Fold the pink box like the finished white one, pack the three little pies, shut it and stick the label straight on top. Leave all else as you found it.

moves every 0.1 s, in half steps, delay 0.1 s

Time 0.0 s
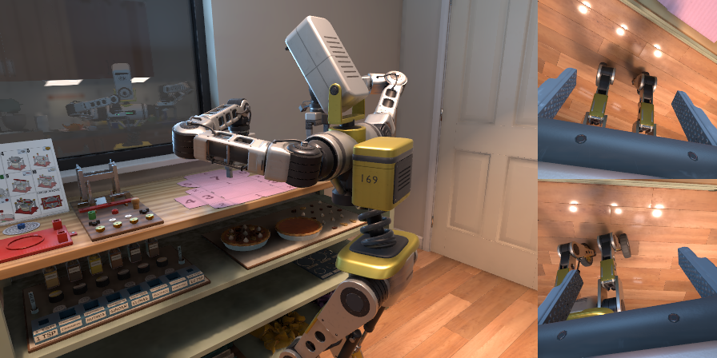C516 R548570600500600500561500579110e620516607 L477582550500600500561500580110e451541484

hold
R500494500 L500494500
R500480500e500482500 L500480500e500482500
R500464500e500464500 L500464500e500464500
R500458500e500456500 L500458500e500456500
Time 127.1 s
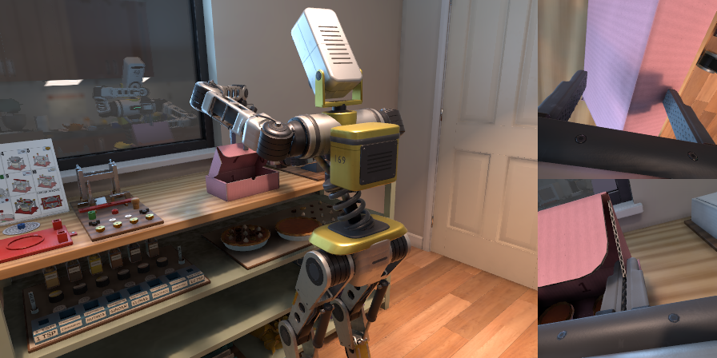C516 R495585634441511580581501559002e591576624 L469573617495600507559508420088e453518543

R498500501500500500520 L501522502497500497476
R499500498 L501510502507500506500
R505500491 L498500501513500510488
R515498480
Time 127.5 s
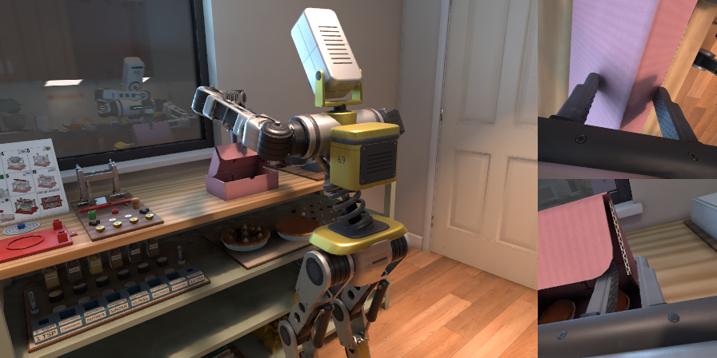C516 R495585634441512580581501559022e591576624 L469577617498600503559504420063e453521545

R525494467 L498502501503500501497
R531494457
R531494457e504506498
R523496468e500502500
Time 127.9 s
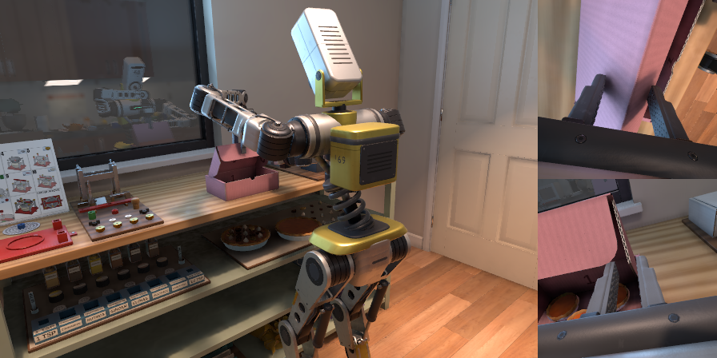C516 R500584628441512580581501559022e593577623 L469576617495600507559509420049e452520543

R519500489494500492518
R523504512482498480500
R533504534471496465500 L501508497504498505500
R542506545462492454500e556440523 L505516491511498510500e491486480
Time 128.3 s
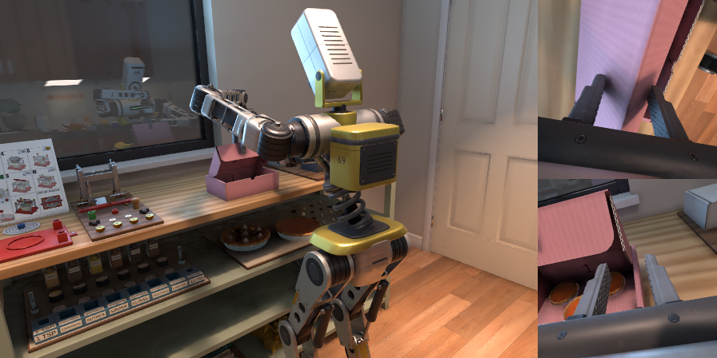C516 R505584625442521579580499560040e595576624 L469576617495600507559509420049e452520543

R549504557460488445500 L509526485520500515500
R552500573465482441500 L512534482527500521500
R547494591472478442500 L513540479531500526500
R539488603481472447500 L512544482533500525500
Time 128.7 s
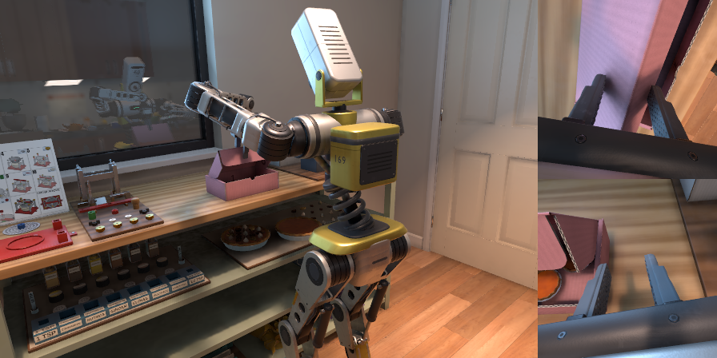C516 R516584637452561563572486568040e608562629 L471581614484596521557526422049e449517538

R544488594492470449524 L510544483532500523500
R572498564513478446500 L508542488527500521500
R598506537529484441500 L507538490524498520500
R608508526535486441500e541474493 L506536493523498518500e509506520
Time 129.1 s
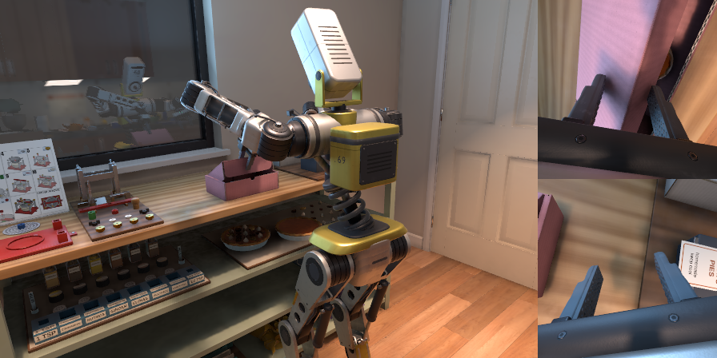C516 R527582656470579553549465580064e615552629 L473589611468584543550554432049e448516535

R603506524534486443500 L506526493513500510503
R593504522530488449500 L507508490490500493500
R575502517522492457500 L510498487474500481509
R556500512517494468500 L510496487470500476500
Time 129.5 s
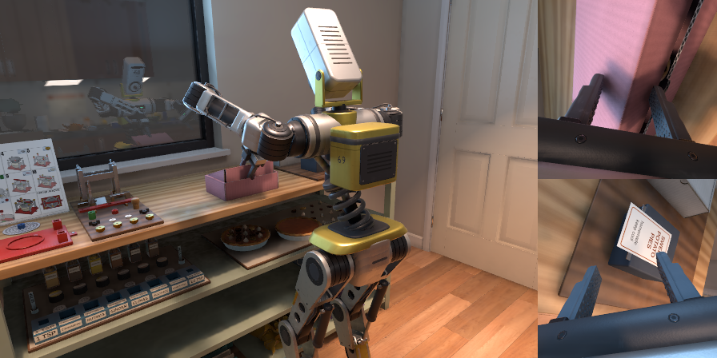C516 R549583662495571570518432571064e624548627 L475595609463579549547561437053e449517537

R535502509513496479500 L508502488470500476509
R516502506 L511508486470500476500
R503500501501500497500 L511514486470500476504
R500500500 L512520488471500478500
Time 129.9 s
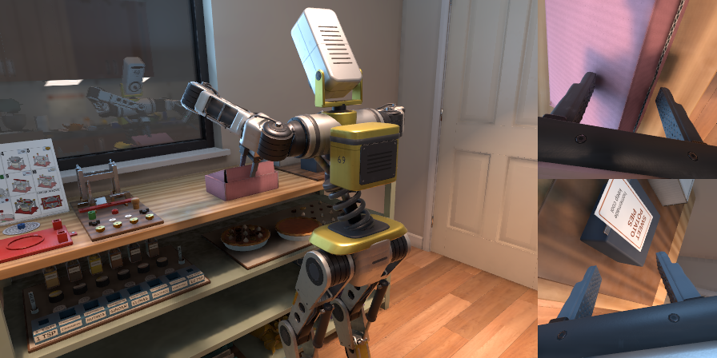C516 R558583664504564577504423564064e628548626 L477594606478593530555537426070e448518536

L509522490476500480500
L506526493484502488500e501516513
L503526497490500493500
L501524497495500498500
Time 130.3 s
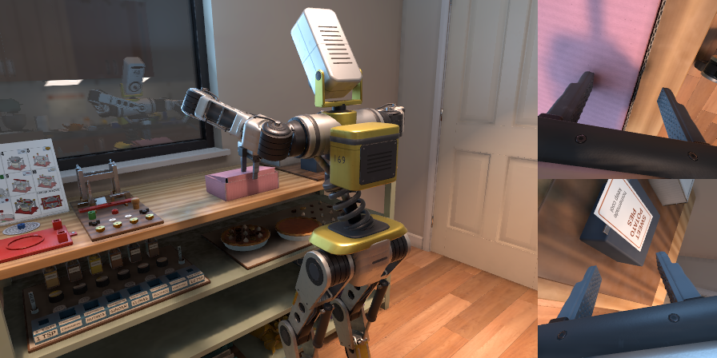C516 R558583664504564576504424564064e628547626 L478599604491599513559516421074e447522538

L500510500499498498460
L498482501503490501460
L492454506509478500460
L480434509514462498483
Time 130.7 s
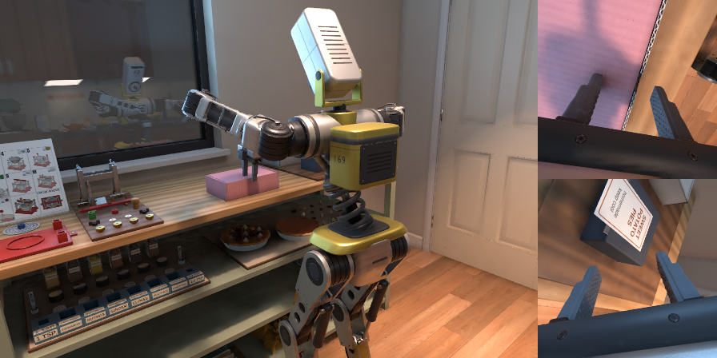C516 R558583664504565576504424564064e628547626 L478600604491599512561515422041e447522539

L463434514516446493500e494470468
L441454520516436486500e488486468
L427474524516432482500e482502469
L421484524517430479500e481510471
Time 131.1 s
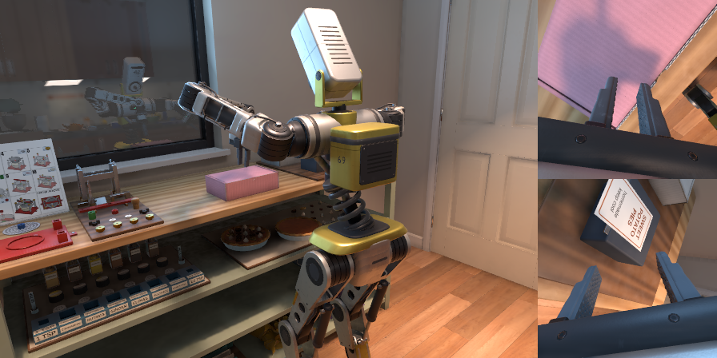C516 R558583664504565576504424564064e628548626 L471587607490598520586518452024e446518532

L425486523515432480500e485508476
L432488519513438481500
L442490517512448484500
L456492513510462489500
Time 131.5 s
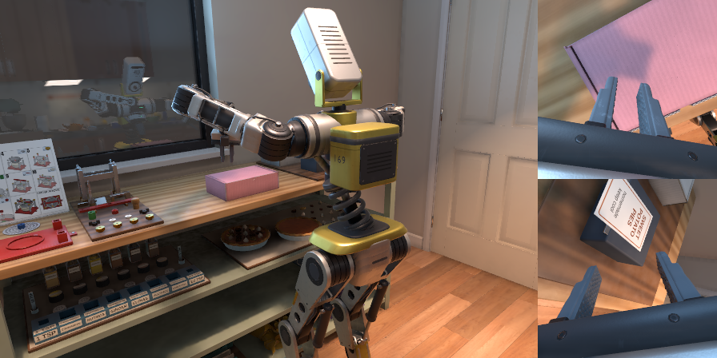C516 R558583664504564576504424564064e628547626 L455584611494596527600506502024e442520527

L473494508506476495500
hold
L496500502
hold
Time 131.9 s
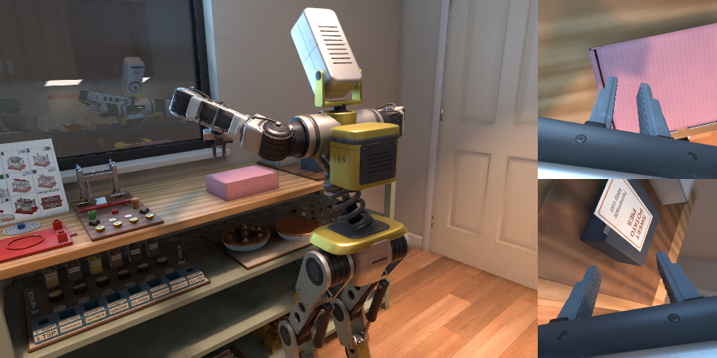C516 R558583664504564576504424564064e628547626 L448583613493595530598500522024e441521526

hold
R489508500513500499466 L500500500500500500500
R478518501525500498500
R468528501539500498500
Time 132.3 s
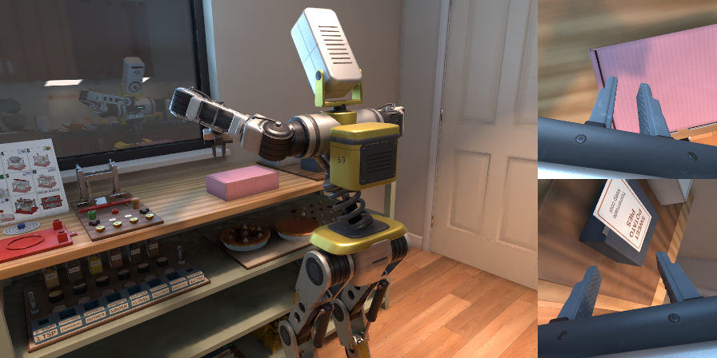C516 R557584664504562579504421562064e627548626 L448583613493595530598500522024e441521526

R459532501551500497500
R452538500557500496500e416544513
R450538501560500497500e409546508
R460530513549500498500
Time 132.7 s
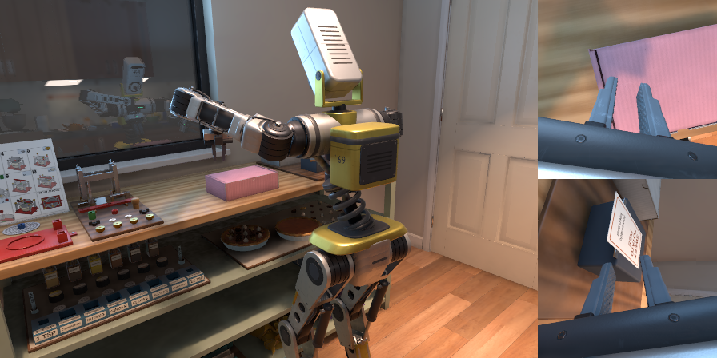C516 R549591664506531595502405531030e613556629 L448583613493595530598500522024e441521526

R473522527534500498500
R488514532520500500500
R498508529
R501502526
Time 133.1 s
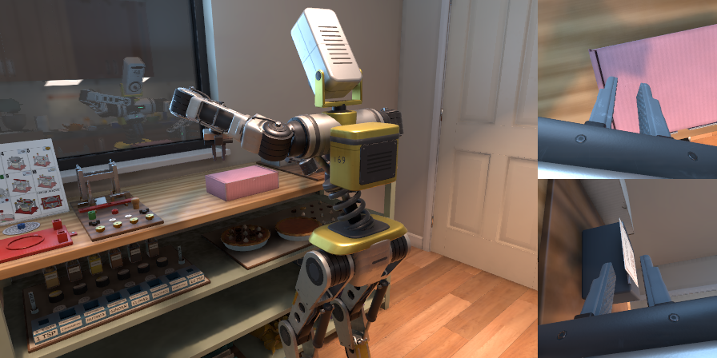C516 R542596669507503600500400503030e602563629 L448583613493595530598500522024e441521526

R504500523497500499470
R501500513
R500500504500500500500
hold
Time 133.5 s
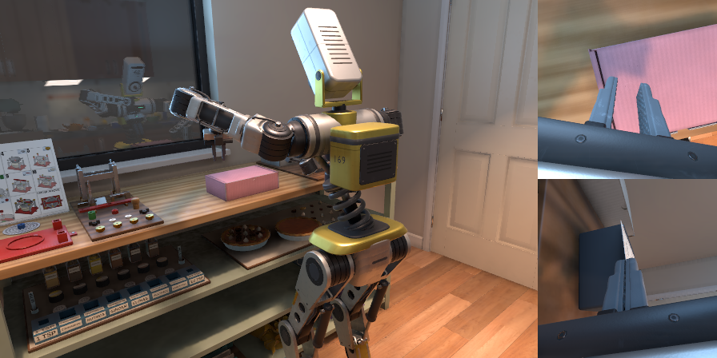C516 R543597673507504600500400504000e603562629 L448583613493595530598500522024e441521526

R498498501 L500500500
R498488501
R498472501
R497446497500496500500
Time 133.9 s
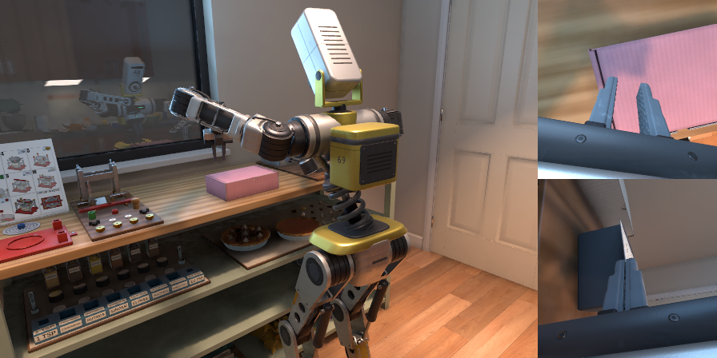C516 R543596673507503600500400503000e603562629 L448583613493595530598500522024e441521526

R486428489500490500500e516458506
R456438460500468500500e513456505
R421458432500446500500
R405476415500434500500
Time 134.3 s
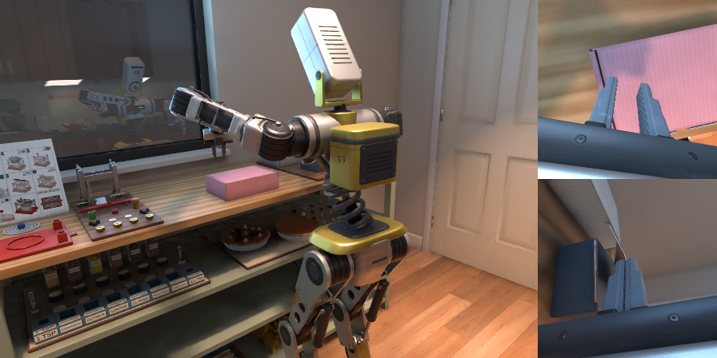C516 R538583669495504600500400504000e606555630 L448583613493595530598500522024e441521526

R402488408500430500500e506486499
R399494403500428500500e503482501
R399494401500428500500e501482502
R400494398500426500500e496486500
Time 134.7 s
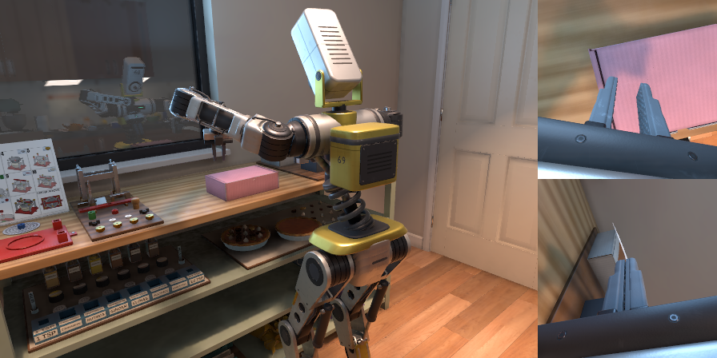C516 R517579650447504585498400503000e608551630 L448583613493595530598500522024e441521526

R403496396500426500500e489482500
R404494394500426500500e482484504
R408500397500428500500e475496502
R418518405500434500500e470518500 Le502496499
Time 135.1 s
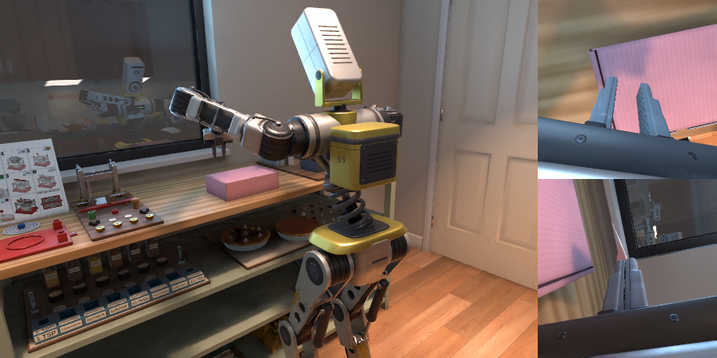C516 R496578628411503546497400502000e605547630 L448583613493595530598500522024e441521526

R433542418500444500500e464538498
R463564451500466500500
R488576483
R497562499
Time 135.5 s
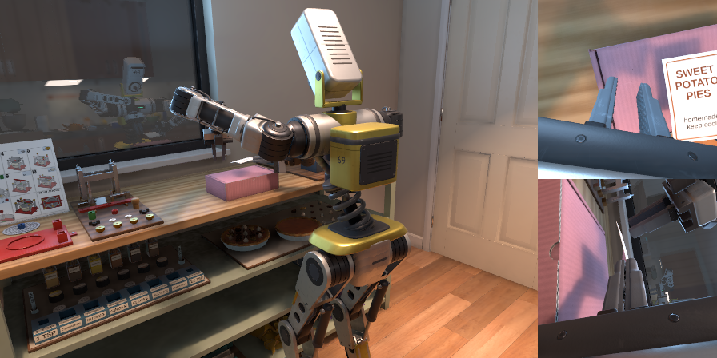C516 R482586611400503509497400500000e599554630 L448583613493595530598500522024e441520526

R498540501
R500518500
hold
R501502502
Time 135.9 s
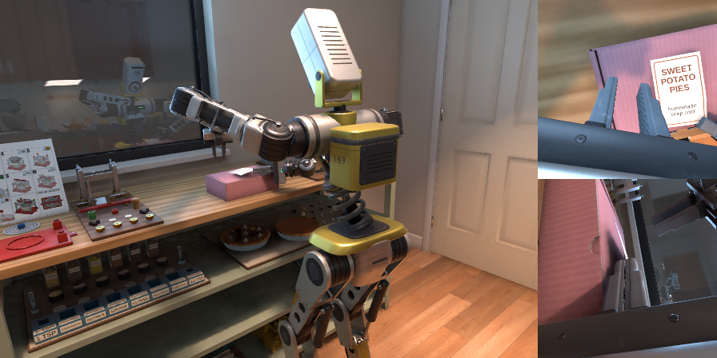C516 R482595611400503508497400500000e598562629 L448583613493595530598500522024e441520526

hold
hold
L513508514502496499488
L526516530504490500500
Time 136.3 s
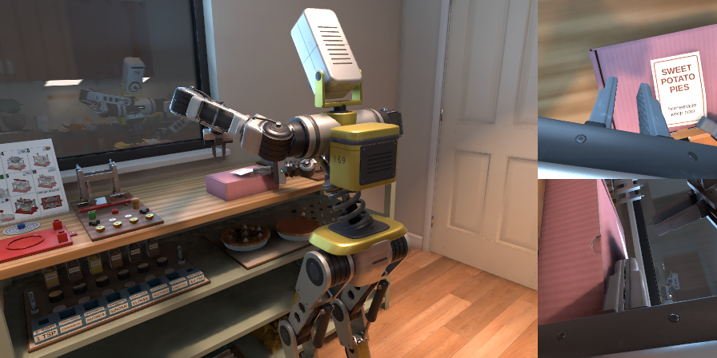C516 R482595611400503508497400500000e598562629 L448583613493595530598500522024e441520526

L542524549505486502500
L550530559506482504500
L549538557508482503500e538504564
L541542547507484501500
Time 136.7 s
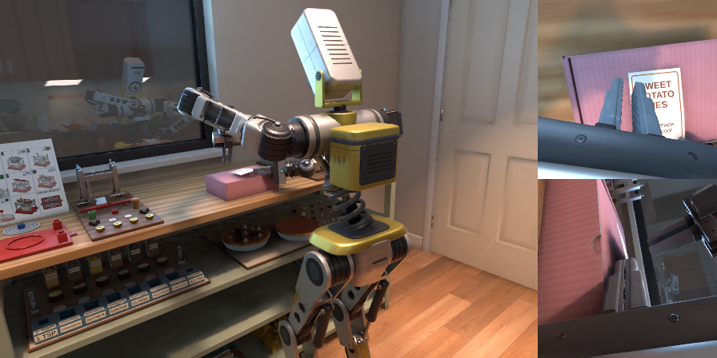C516 R482595611400503508497400500000e598562629 L456588623489594533595500531012e446521536

L523542527
L509538509
L500532500
R500498500500500500514 L500524500
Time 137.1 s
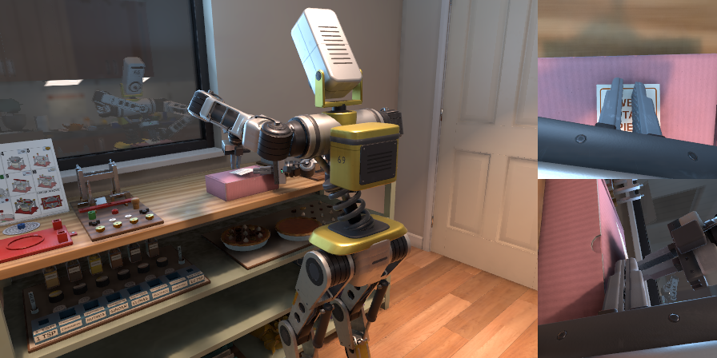C516 R482595611400503508497400500000e598562629 L462597629486593534592500538012e451524544

R500496500 L500514500
R502496499
R513496501
R525496493499500498500
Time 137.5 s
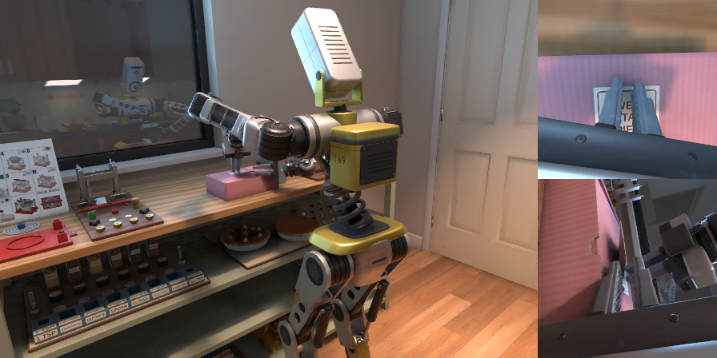C516 R482595611400503508497400500014e598562629 L462599629486593535592500538012e450526544

R517498464499498494500e500478504
R500504436499498487486
R489520432500498485500
R487534447499498487500
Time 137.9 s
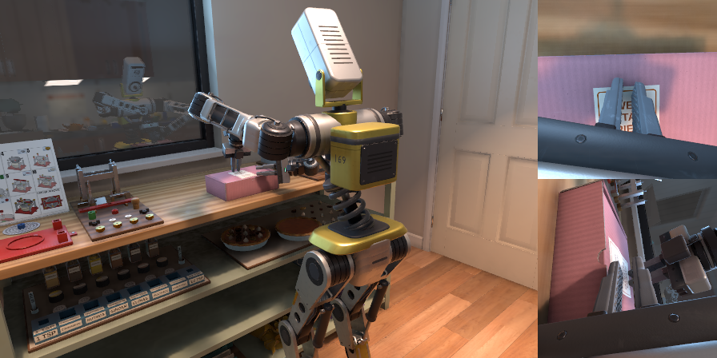C516 R485594603401508507492400501000e598558629 L462599629486593535592500538012e450526544

R485540476
R486540502 L501508497
R489526514 L507508490
R489512516e496500500 L514508478
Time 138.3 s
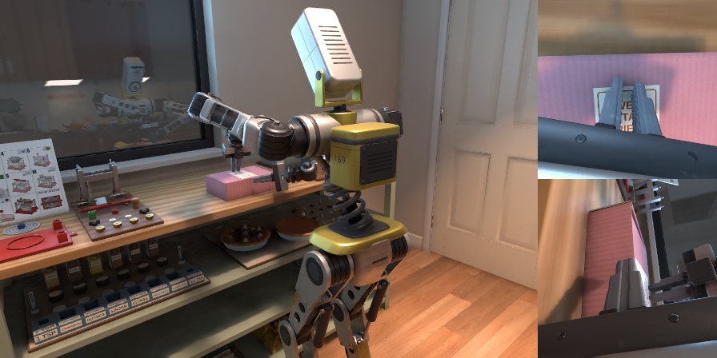C516 R483602597401513506487401501000e591562628 L462599629486593535592500538012e450526544

L524508465
L531508456e494480483
L536510449
L539510445
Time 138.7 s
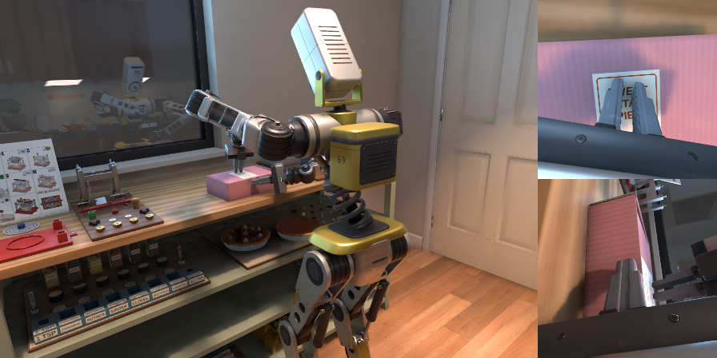C516 R481604598401514505487401501000e591562628 L466599624485592536593500538012e449522541

L536508449
L532508453
L525508463
L518506472497498499530
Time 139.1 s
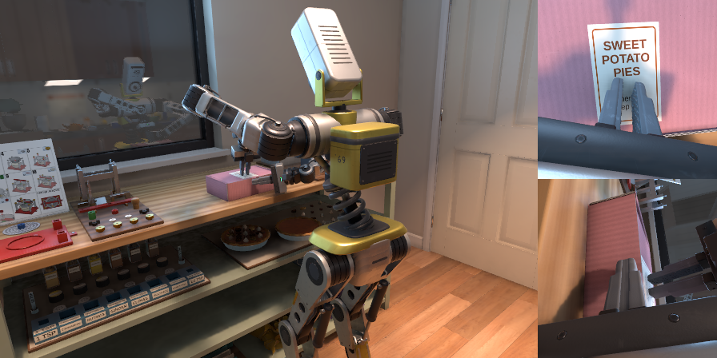C516 R481604599401514506487401501000e591562628 L473600614486592536593500538012e448519537

L507496490e504490498
L488486512e504492500
L464480547e505506511
L447484572e506520524
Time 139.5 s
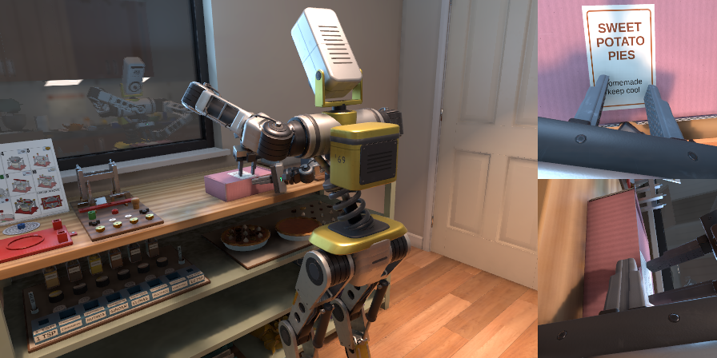C516 R481604599401513506487401501000e591562628 L474598612485593535592500539042e448518537

L444498575e510528533
L451510566e513530534
L470518540
L489518516
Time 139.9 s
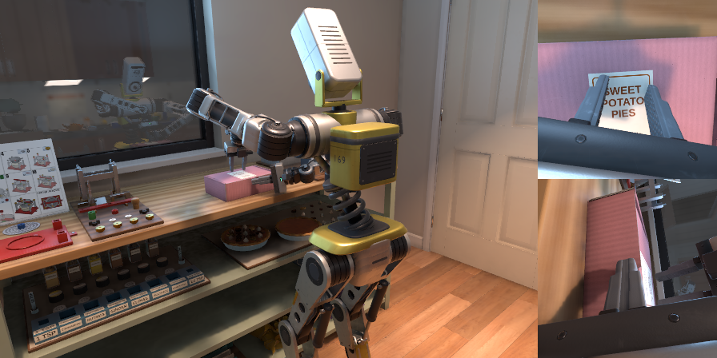C516 R481604599401513506487401501000e590562628 L463598627486593534592500539042e450523543

L504512494
L513508481
L524508465
R499500503 L532508455
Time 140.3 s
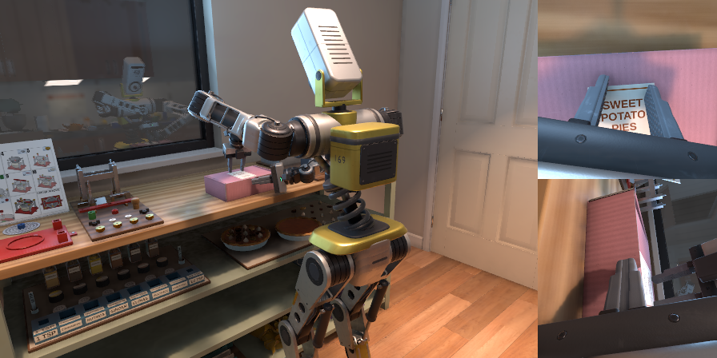C516 R481604599401513506487401501000e590562628 L463599628485592535592500538042e451524544

L538508448
L540508447
L537508451e496482482
L534508454e498482486
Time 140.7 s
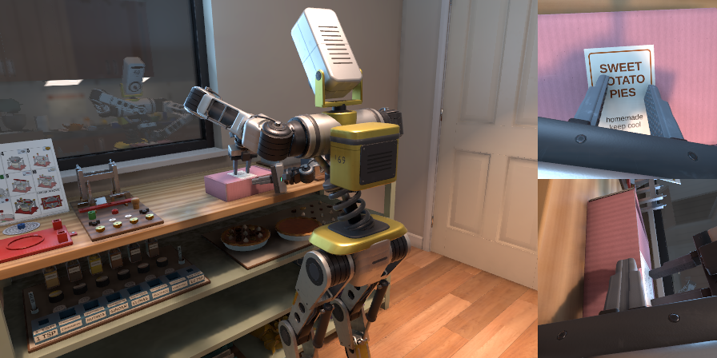C516 R481604599401513506487401501000e591562628 L470599618485592535592500538042e449521539

L529508461e497488488
R501500502 L521504469e498492490
R511494495 L511486480e499488487
R526486490500500500540 L501462487499500498518e496480477
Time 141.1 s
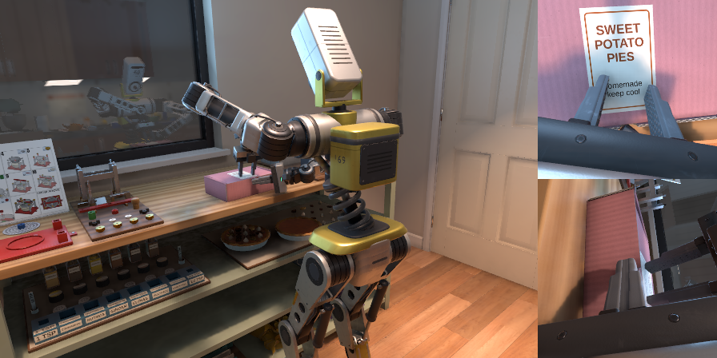C516 R482604599401513506487401501000e591562628 L475600611485592535592500538042e449518537

R547470497500500500540 L478440475
R560454511500500500540 L458432455
R560448517500500500529 L443434440
R554454518e564456502 L437442432
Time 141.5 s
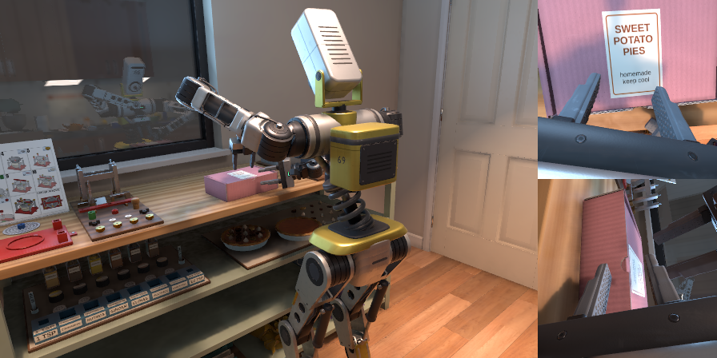C516 R491597599401513506487401501040e600557630 L471588605486592535592500538060e445513527

R540464515e553462500 L438450436
R526474510e536478497 L446458443
R513488505e519492498 L459470457
Re506500499 L472480471
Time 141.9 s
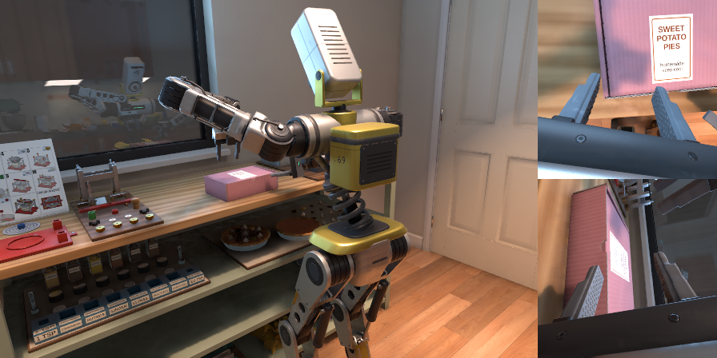C516 R500589602401514506486401501060e611550630 L458577592486592535592499538060e439514506

L485488487
hold
R501500502
hold
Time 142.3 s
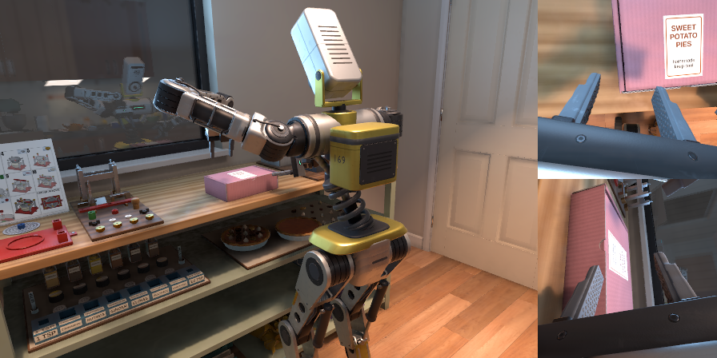C516 R500589602401513506487401501060e612550630 L454574588486593535592500538060e438515501

hold
hold
hold
hold
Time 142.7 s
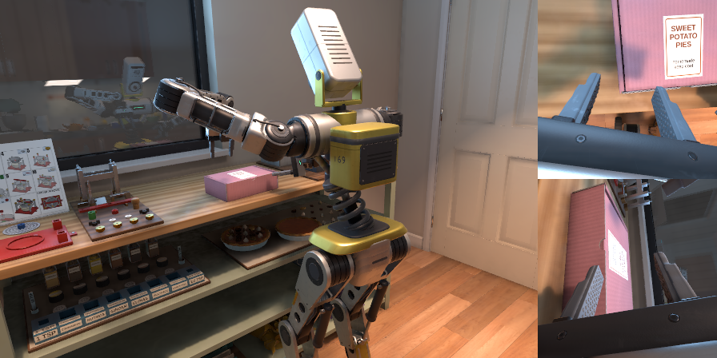C516 R500589603401513506487401501060e613550630 L454574588486593535592500538060e438514501

hold
hold
hold
hold
